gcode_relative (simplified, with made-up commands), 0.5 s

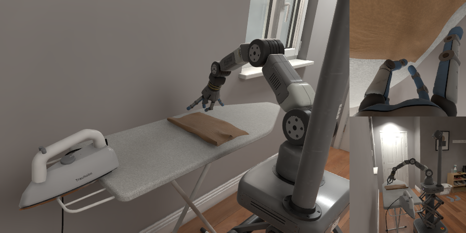R 565 -182 928, 42 -14 -90, 86 -28 44, 6, tips 0 -10 123, 92 0 112, 0 10 123, -92 0 112. Camera -259 763 1361, 69 -63 -36, -66 -75 4

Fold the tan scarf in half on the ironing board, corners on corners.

G91 G1 X15.0 Y-5.2 Z-15.6 A0.1 B-0.1 C0.2 S6.4
